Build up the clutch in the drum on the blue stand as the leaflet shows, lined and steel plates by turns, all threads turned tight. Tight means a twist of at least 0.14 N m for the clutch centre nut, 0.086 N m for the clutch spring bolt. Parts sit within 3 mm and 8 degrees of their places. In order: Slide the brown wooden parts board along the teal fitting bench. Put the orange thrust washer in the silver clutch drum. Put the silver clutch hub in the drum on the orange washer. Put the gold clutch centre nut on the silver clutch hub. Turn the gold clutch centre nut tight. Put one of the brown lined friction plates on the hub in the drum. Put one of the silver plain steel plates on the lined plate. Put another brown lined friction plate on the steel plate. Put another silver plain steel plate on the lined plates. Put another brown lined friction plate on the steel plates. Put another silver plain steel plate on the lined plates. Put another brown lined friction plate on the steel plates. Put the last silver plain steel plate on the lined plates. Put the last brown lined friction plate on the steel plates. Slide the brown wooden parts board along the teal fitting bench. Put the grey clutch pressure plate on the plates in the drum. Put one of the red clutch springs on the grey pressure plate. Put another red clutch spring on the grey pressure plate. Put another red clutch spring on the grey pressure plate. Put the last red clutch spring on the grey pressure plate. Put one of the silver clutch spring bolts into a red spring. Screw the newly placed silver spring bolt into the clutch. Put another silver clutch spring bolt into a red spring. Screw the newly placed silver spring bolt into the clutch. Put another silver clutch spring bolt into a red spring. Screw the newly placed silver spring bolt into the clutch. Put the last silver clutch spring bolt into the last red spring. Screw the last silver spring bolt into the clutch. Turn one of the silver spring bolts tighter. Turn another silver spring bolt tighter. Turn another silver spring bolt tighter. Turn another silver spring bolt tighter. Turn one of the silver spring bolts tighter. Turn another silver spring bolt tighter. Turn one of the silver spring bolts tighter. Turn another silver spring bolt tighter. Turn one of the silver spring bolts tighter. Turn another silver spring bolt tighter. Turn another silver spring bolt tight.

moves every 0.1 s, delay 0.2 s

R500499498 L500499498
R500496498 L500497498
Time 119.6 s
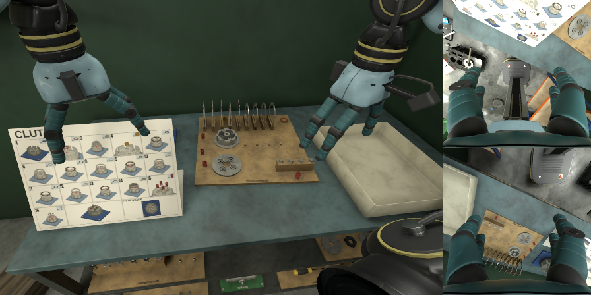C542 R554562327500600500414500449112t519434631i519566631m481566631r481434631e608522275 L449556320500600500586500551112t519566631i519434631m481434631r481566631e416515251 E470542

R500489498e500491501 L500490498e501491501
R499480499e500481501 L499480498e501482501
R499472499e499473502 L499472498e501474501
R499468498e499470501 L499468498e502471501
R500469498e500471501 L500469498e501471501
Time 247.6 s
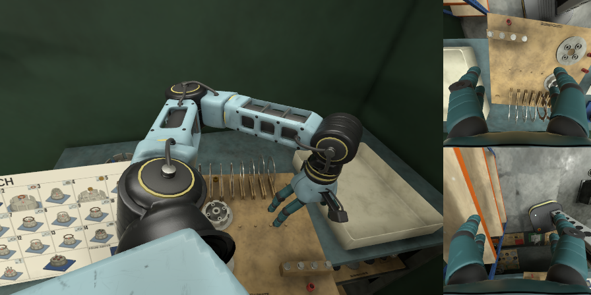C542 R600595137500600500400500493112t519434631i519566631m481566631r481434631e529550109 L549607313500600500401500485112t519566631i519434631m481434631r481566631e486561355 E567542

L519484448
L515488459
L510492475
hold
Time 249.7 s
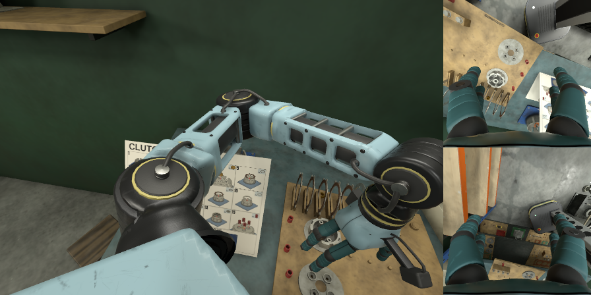C542 R600594137500600500400500493112t519434631i519566631m481566631r481434631e530550109 L558601293500600500401500485112t519566631i519434631m481434631r481566631e509562349 E567542

B475509532
B487504517
hold
hold
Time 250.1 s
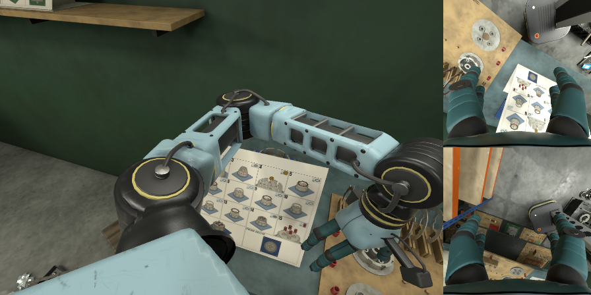C542 R600594137500600500400500493112t519434631i519566631m481566631r481434631e531550109 L558601293501600500401501485112t519566631i519434631m481434631r481566631e510562349 E567542

hold
hold
hold
hold
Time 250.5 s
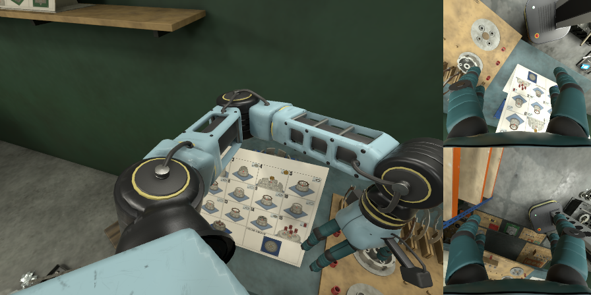C541 R599595137499600500400499493112t519434631i519566631m481566631r481434631e528550110 L557601293500600500401500485112t519566631i519434631m481434631r481566631e508562349 E567542

hold
hold
E497501
E480502
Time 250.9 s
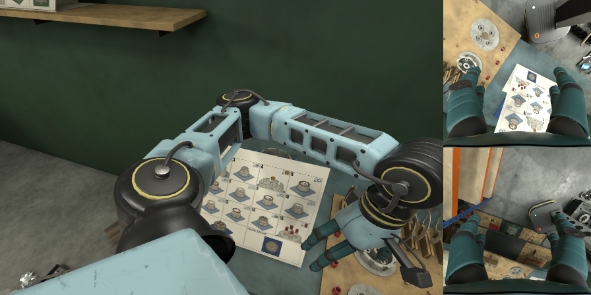C541 R599595137500600500400500493112t519434631i519566631m481566631r481434631e529550109 L558601293500600500401500485112t519566631i519434631m481434631r481566631e508562349 E567542

E450505
E415508
E387511
E373513
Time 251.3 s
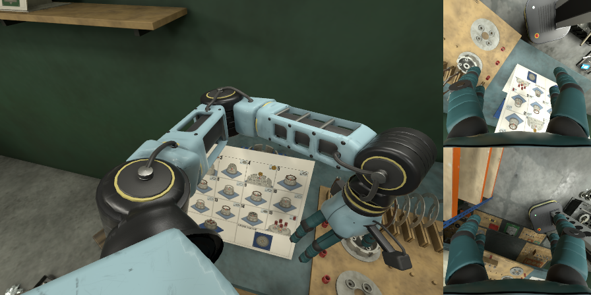C542 R613595154500600500403500477112t519434631i519566631m481566631r481434631e548549116 L547601301500600500405500470112t519566631i519434631m481434631r481566631e489562349 E558543

E375513
E394511
E426507
hold
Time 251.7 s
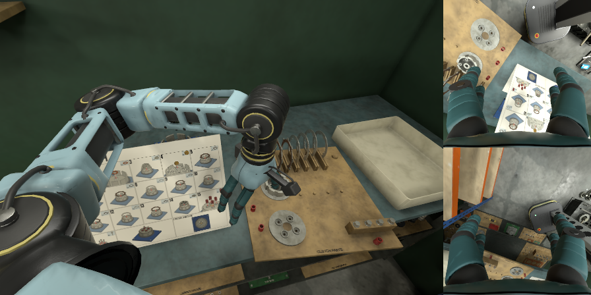C546 R636594221500600500427499432112t519434631i519566631m481566631r481434631e598548155 L505600316500600500432500426112t519566631i519434631m481434631r481566631e432561329 E528546

hold
hold
hold
hold
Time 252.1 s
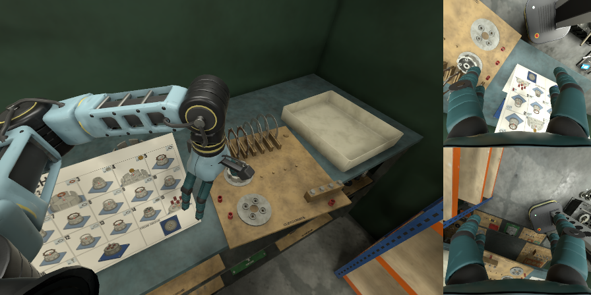C546 R636593240500600500437500422112t519434631i519566631m481566631r481434631e608548170 L494599316500600500443500418112t519566631i519434631m481434631r481566631e419561318 E520546

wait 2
Le498493500
Le496480500
Le495469500
Re500498501 Le495462499
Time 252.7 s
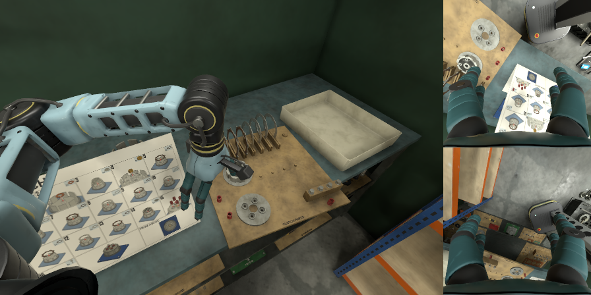C546 R636594240500600499437499422112t519434631i519566631m481566631r481434631e608548170 L493600316500600500443500418112t519566631i519434631m481434631r481566631e418559318 E520546

Le495459497
Le498460496
Le499459494
hold
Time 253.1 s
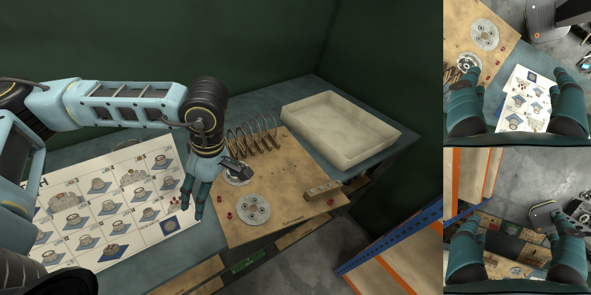C546 R636593240500600499437499422112t519434631i519566631m481566631r481434631e608547170 L493600316500600500443500418112t519566631i519434631m481434631r481566631e417547318 E520546

hold
hold
hold
hold
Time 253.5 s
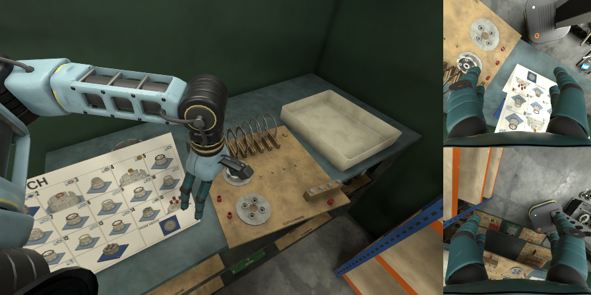C546 R636593240500600499437499422112t519434631i519566631m481566631r481434631e608547170 L493599316500600500443500418112t519566631i519434631m481434631r481566631e417540317 E520546

L499500500500498500500t500499500i500501500m500502500r500498500
L500501503500489500500t500489500i500511500m500511500r500489500
L502503506500478500500t500496501i500506502m500506502r500494502
L503505510500468500500t500497500i500503500m500503500r500496500e505498502
L504507512500462500500t500496499i500503499m500503499r500496499e506499503
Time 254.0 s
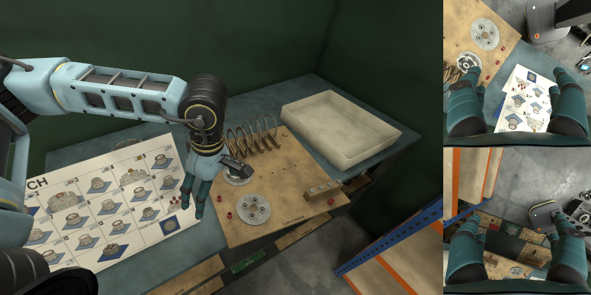C546 R636593240500600500437500422112t519434631i519566631m481566631r481434631e608547170 L494599316500600500448500415105t519560632i519439632m481439632r481561631e417540317 E520546

Re501502500 L505508514500454500500t500497499i500502499m500501499r500497499e506498503
L505509516500447499500t500496499i500503499m500502499r500496499e508500503
L506510518501442499500t500499500i500501500r500499500e508500503
L506510519501440500500t500495501i500506501m500506501r500493501e509502504
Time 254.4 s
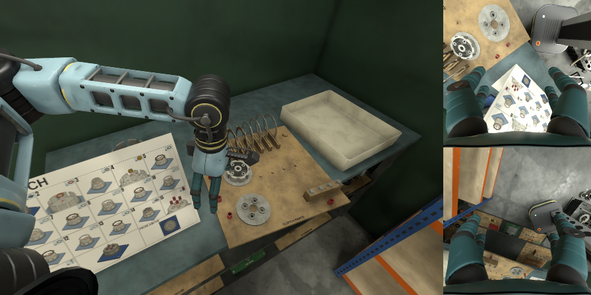C546 R636593240500600500437500422112t519434631i519566631m481566631r481434631e608548170 L495602320500600500487500401098t519557631i519442631m481442632r481557631e419540318 E520546

L507510519501439500500t500499500i500502500m500503500r500499500e510500504
L507510519500438500500
L507510519500438499500
L507510519500438499500t500501500
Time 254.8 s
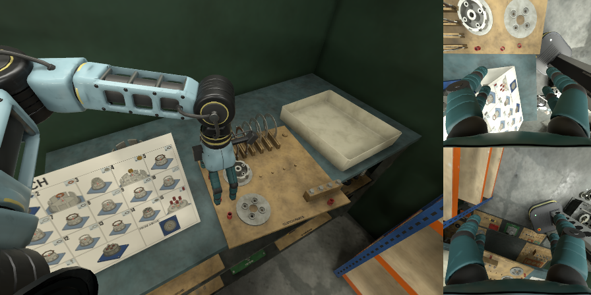C546 R636593240500600499437500422112t519434631i519566631m481566631r481434631e608548170 L498605326500600500549500413092t519554631i519446632m481445632r481553631e423540319 E520546

L506510519501438500500r500501500
L506510519501438500500
L507510519501439500500e513500504
L507510519501439500500e514501504
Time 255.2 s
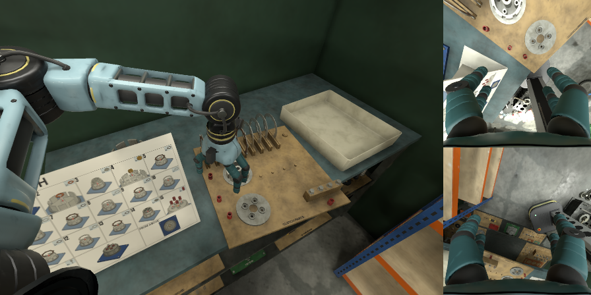C546 R636593240500600500437500422112t519434631i519566631m481566631r481434631e608548170 L500608332500600500592500462094t519555631i519445631m481445631r481555631e426541320 E520546

L507510519500439500500e515501504
L506510519500438500500e512501503
L507510519501438499500e513501503
L506510519501438500500
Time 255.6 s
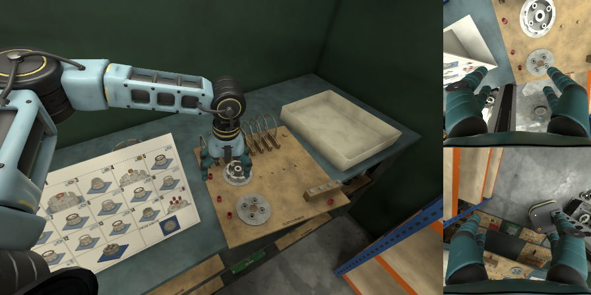C546 R636593240500600499437500422112t519434631i519566631m481566631r481434631e608548170 L502612338500600500596501526094t519555631i519445631m481445631r481555631e430541321 E520546

L507510519501438500500
L507510519500438500500
L507510519500438499500
L506510519500439499500
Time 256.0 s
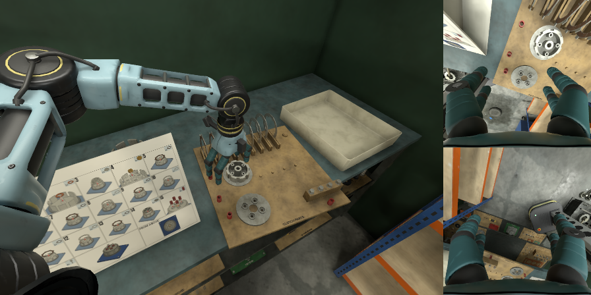C546 R636593240500600500437500422112t519434631i519566631m481566631r481434631e608548170 L505615345500600500560500580094t519555631i519445631m481445631r481555631e434542322 E520546

L506510519501439500500
L506510519501439500500e517502502
L507510519501438500500
L507510519500438500500
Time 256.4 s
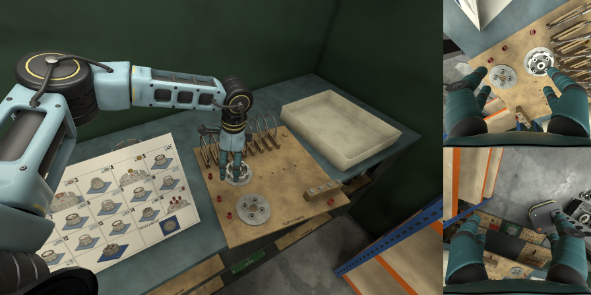C546 R636593240500600500437500422112t519434631i519566631m481566631r481434631e608548170 L507618351500600500498500600094t519555631i519445631m481445631r481555631e439543323 E520546

L507510519500438500500
L507510519500438500500
L507510519501438499500
L506510519501438500500
